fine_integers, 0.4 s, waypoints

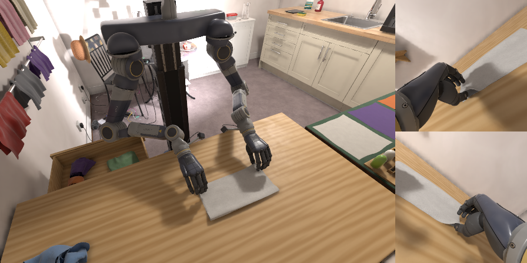R 524 -84 808, 50 4 -87, 86 6 50, 22, tips 15 28 125, 21 65 125, 4 65 125, -12 65 121, -28 68 109. L 527 172 806, 50 -4 -87, -86 6 -50, 22, tips 15 -28 124, 21 -65 125, 4 -65 125, -13 -66 122, -28 -67 110. Base. Camera 879 -232 1449, -69 27 -67, 39 92 -3
52431,-8400,80836,18641,20023,5355,2176,1455,2846,12457,2086,6499,12536,384,6546,12546,-1242,6546,12125,-2766,6775,10922,52693,17208,80574,-18626,20071,-5405,2192,1478,-2844,12431,2108,-6544,12544,403,-6528,12515,-1279,-6615,12167,-2761,-6740,10961,0,0,0

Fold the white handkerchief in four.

50032,-9114,81339,18654,20027,5344,2560,1459,2722,12460,2085,6618,12537,382,6748,12547,-1242,6764,12125,-2767,6954,10922,50360,17692,81164,-18632,20073,-5392,2557,1482,-2715,12433,2109,-6700,12541,402,-6711,12515,-1278,-6677,12166,-2761,-6957,10961,-5,3,4
